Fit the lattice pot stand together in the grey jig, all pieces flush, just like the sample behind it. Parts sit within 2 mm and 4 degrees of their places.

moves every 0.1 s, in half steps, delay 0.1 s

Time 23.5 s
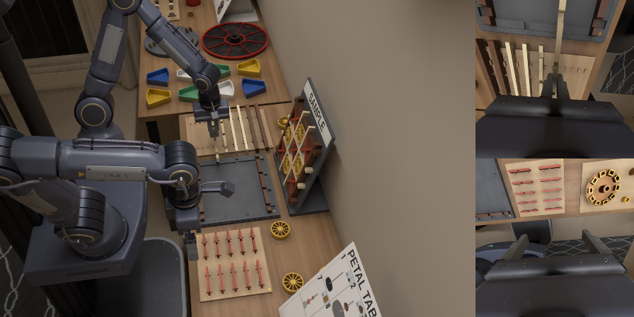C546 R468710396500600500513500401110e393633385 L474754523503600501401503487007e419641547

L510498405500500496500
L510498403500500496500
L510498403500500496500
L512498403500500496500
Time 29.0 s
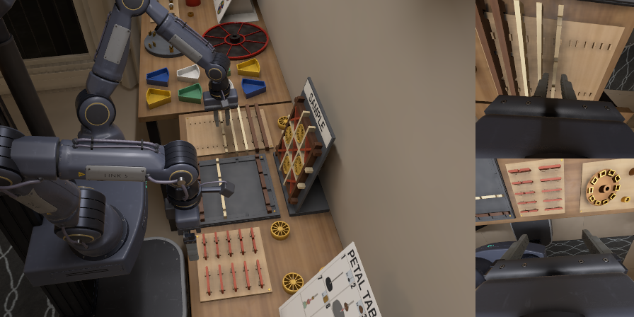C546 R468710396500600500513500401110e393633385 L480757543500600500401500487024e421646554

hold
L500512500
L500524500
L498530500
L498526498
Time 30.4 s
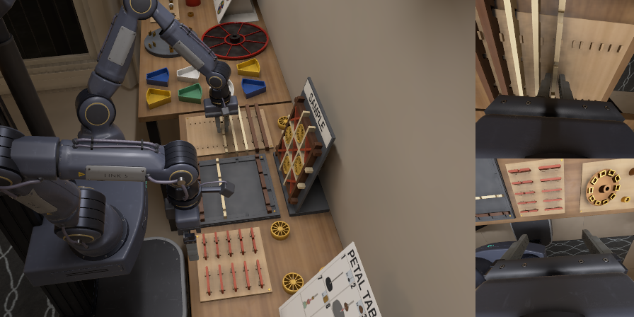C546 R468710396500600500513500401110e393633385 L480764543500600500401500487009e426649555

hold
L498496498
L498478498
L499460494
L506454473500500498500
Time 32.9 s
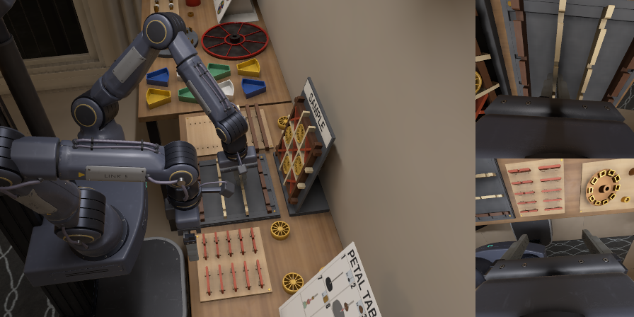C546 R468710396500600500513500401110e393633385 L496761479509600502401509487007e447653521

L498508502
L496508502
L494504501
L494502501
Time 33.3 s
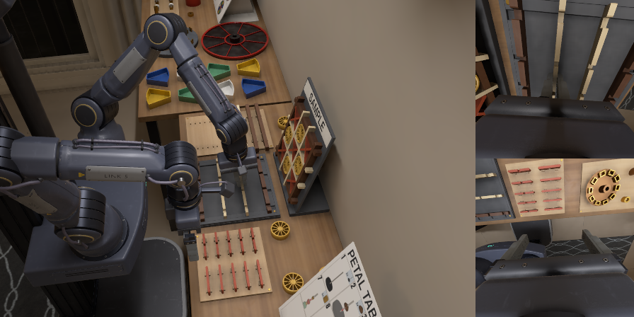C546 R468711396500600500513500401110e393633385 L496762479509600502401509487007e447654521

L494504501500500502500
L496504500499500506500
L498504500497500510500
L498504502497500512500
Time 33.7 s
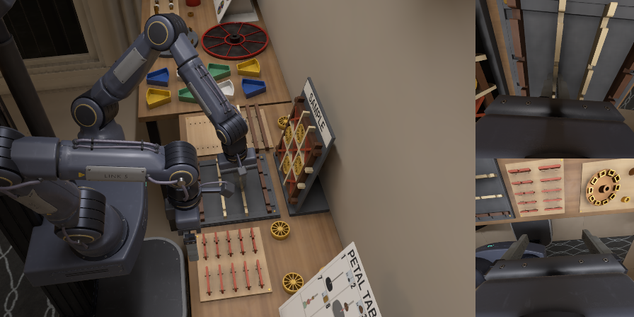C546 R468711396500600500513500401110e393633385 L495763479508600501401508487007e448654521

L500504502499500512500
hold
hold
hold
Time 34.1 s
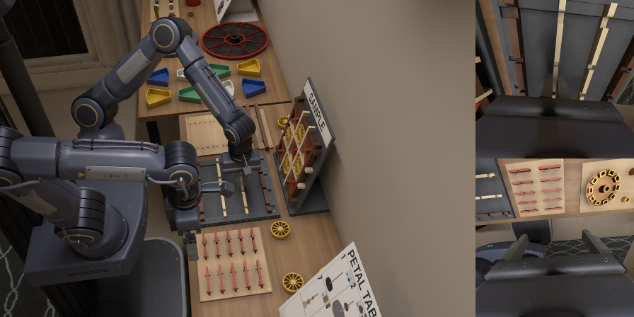C546 R468710396500600500513500401110e393633385 L496764479500600500401500487007e451657522

L498502500500500500517
hold
hold
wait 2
L500498502
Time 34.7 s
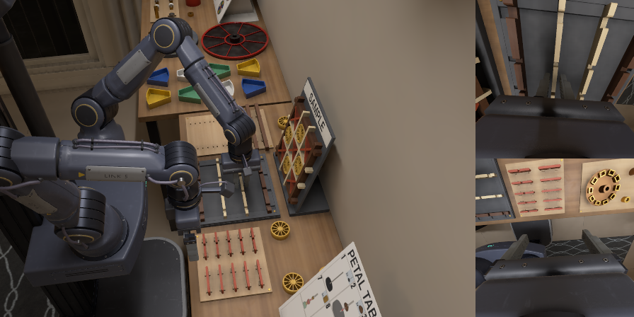C546 R468711396500600500513500401110e393633385 L495764479499600500401499487024e451658522

L500486502
L500464502
L498450518
L494450545
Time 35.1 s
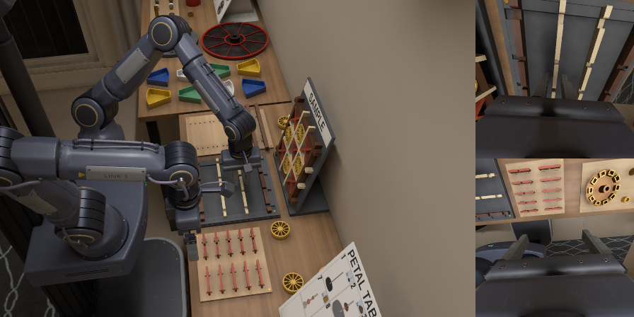C546 R468711396500600500513500401110e393633385 L496759479500600500401500487024e449656522

L490468573
L488488593
L487500607
L487504609
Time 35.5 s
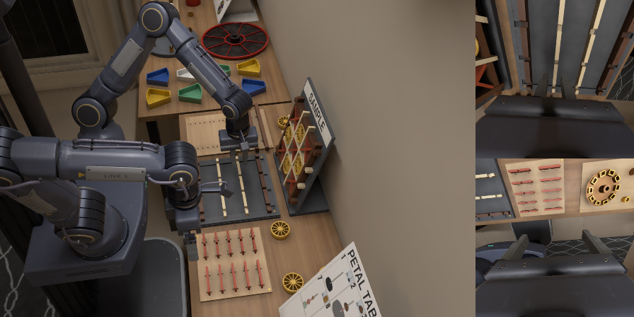C546 R468711396500600500513500401110e393633385 L494754496500600500401500487024e442651532

L487506605
L487506607
L487504609
L487504609
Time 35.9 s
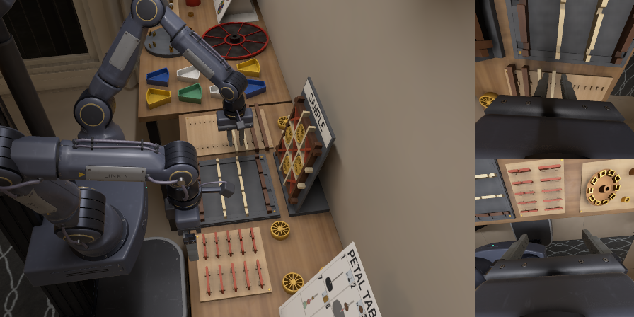C546 R468710396500600500513500401110e393633385 L491755519500600500401500487024e435649544

L487504604
L488504599
L489504581
L493502557
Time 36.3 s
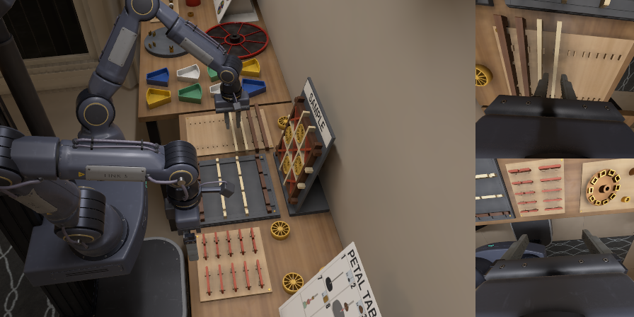C546 R468710396500600500513500401110e393633385 L488757541500600500401500487024e428650553

L495500535
L497498512
hold
hold
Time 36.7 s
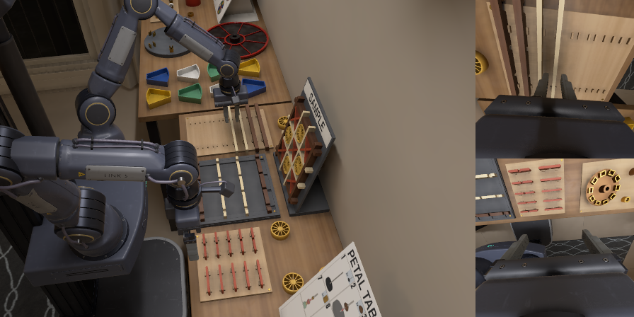C546 R468710396500600500513500401110e393633385 L488757547500600500401500487024e426650555

L498500500
L498506500e503506508
L498518500
L498526500
L498526500
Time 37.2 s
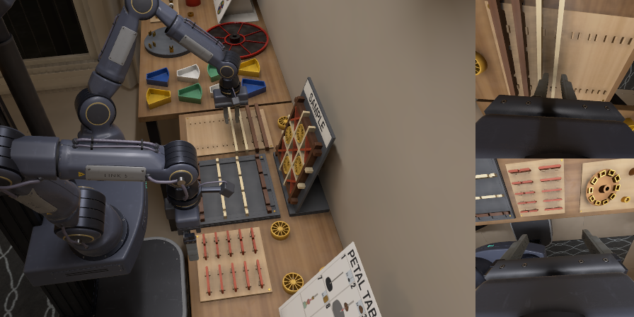C546 R468710396500600500513500401110e393633385 L488759547500600500401500487024e427651556

L498522500500500498500
L498514500
L500506500
L500502500
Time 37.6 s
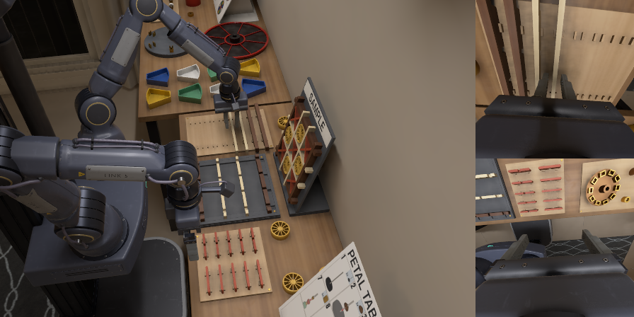C546 R468710396500600500513500401110e393633385 L488764548500600500401500487024e429653557

hold
L498498500500500500476
hold
hold
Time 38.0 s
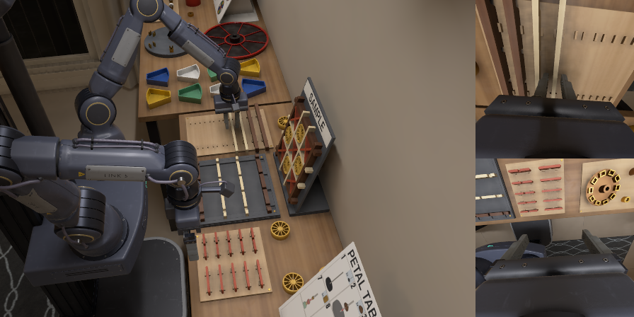C546 R468710396500600500513500401110e393633385 L488764548500600500401500487024e429653557

hold
hold
hold
L498496498
L498476498
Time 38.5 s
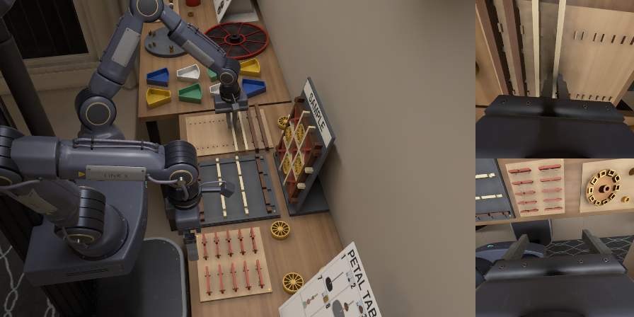C546 R468710396500600500513500401110e393633385 L488764548500600500401500487007e429653557

L499458494500496500500
L498452478500486500500
L496460458502476500500
L495476444502470498500
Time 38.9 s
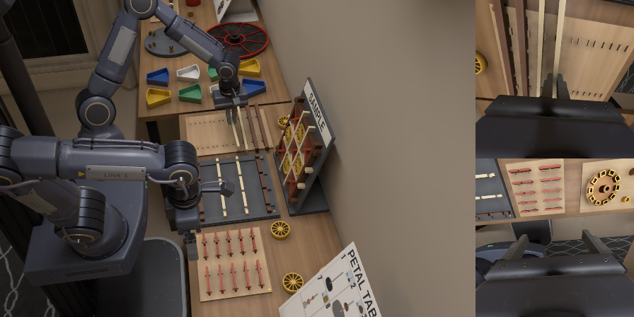C546 R468710396500600500513500401110e393633385 L488756544500600500402500480007e426650555

L497490440502466498500
L497496442500466500500
L495498440500466500500
L495498440500466498500
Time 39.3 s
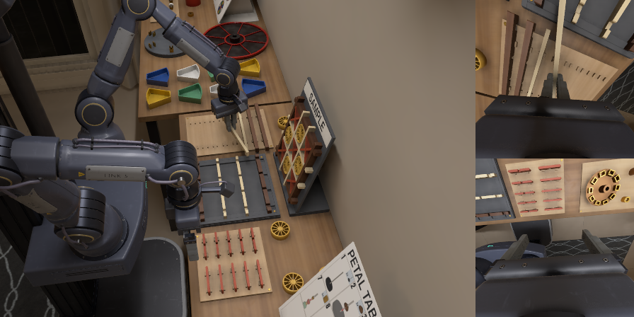C546 R468710396500600500513500401110e393633385 L487754530501600502411501454007e428646547

L497496440502466498500
L497496440500466500500
L495498440500464500500
L495498442502466498500
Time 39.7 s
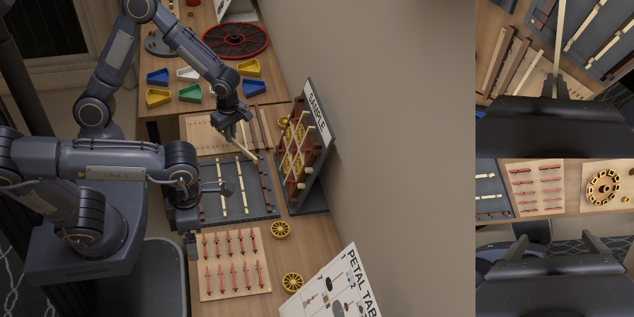C546 R468710396500600500513500401110e393633385 L487754519501600503424502435007e430645541

L495498440502466498500
L497498440500464500500
L497498440500464500500
L497496440502466498500
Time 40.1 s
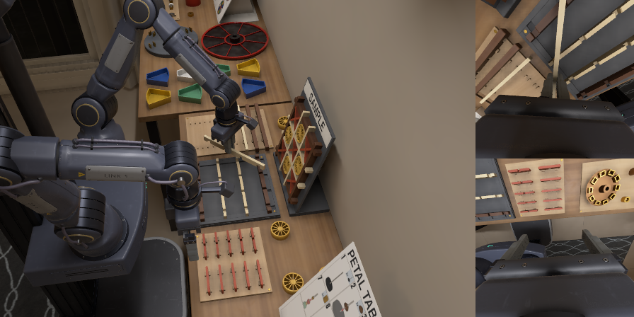C546 R468710396500600500513500401110e393633385 L487753506500600504444504417007e433644533

L495496440502466498500
L495496440500466498500
L497498442500466498500
L497498442500466498500
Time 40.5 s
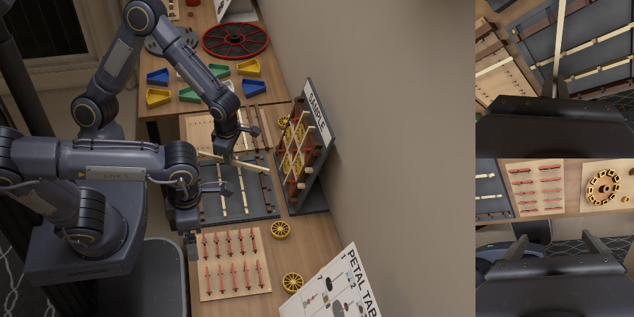C546 R468710396500600500513500401110e393633385 L486753492501600505467505406007e435644524

L495498442500466500500
L495496440502466500500
L495498440502466498500
L495502440500466498500
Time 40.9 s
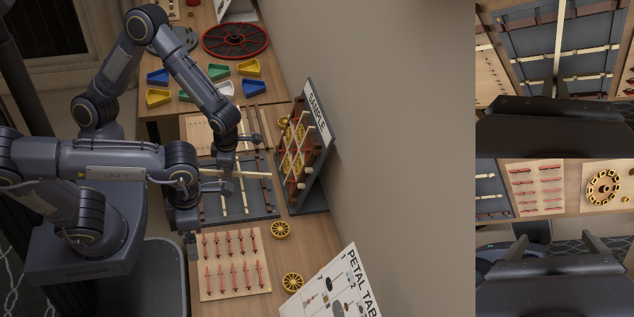C546 R468711396500600500513500401110e393633385 L486753479499600507492507401007e437644514

L495510446500468498500
L497520466500478500500
L499528484500490500500
L498520496
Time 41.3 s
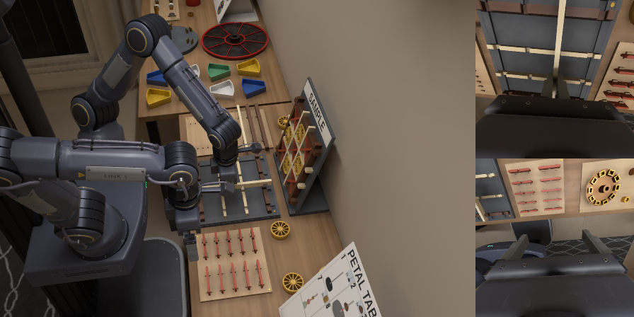C546 R468711396500600500513500401110e393633385 L485756470498600507512507401007e439646504

hold
hold
L498498502
hold
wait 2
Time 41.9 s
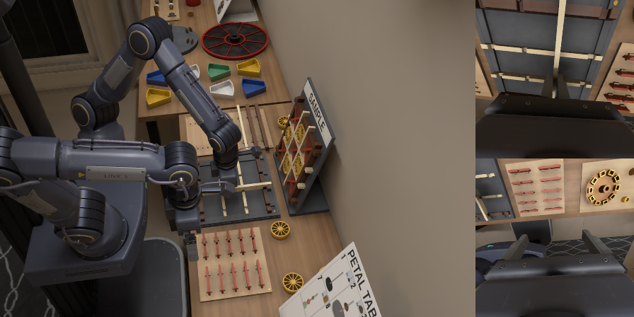C546 R468711396500600500513500401110e393633385 L485758470499600507512507401007e440648503

L498498502
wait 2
L498506502
L496512502500498498500
L496514502
L498512500
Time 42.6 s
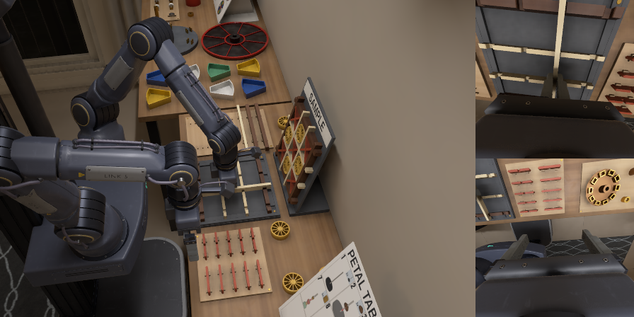C546 R468711396500600500513500401110e393633385 L485760470499600507513507401007e441648503

L500512500
L500512500
L498508500
L498504498500500502500
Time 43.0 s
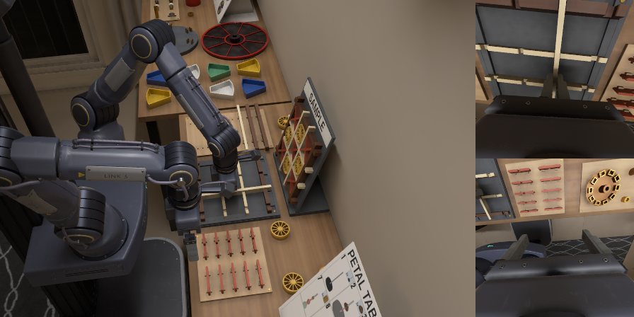C546 R468711396500600500513500401110e393633385 L485762469500600507513507401007e442649501

hold
L498502496496500500500
L498504498492500501500
L498506500492500501500
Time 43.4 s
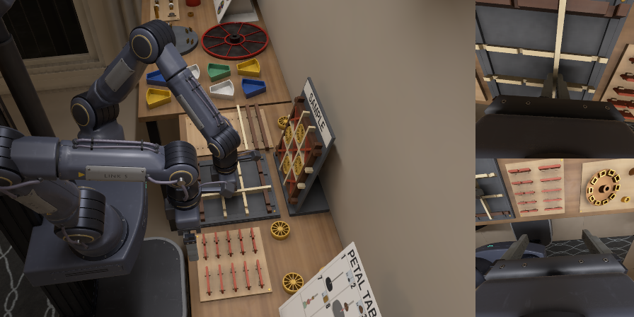C546 R468710396500600500513500401110e393633385 L485763469500600506513506401007e442649501

L498506502492500499500
L496504502492500499500
hold
hold
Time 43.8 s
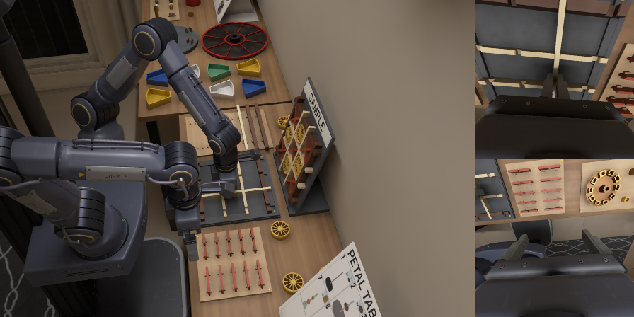C546 R468710396500600500513500401110e393633385 L485764469500600500513500401007e443649505

hold
L498504502500500498517
hold
hold
hold
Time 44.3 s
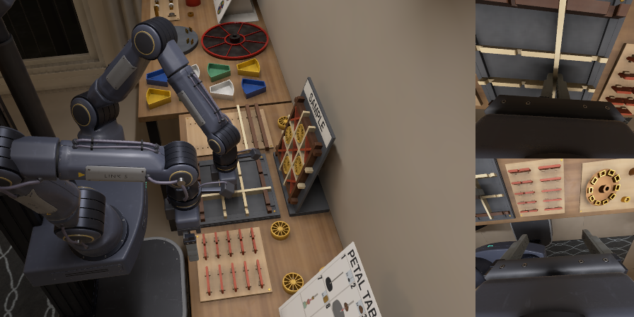C546 R468711396500600500513500401110e393633385 L485764469500600500513500401007e443649505

L498500502
hold
L498486502
L498464502
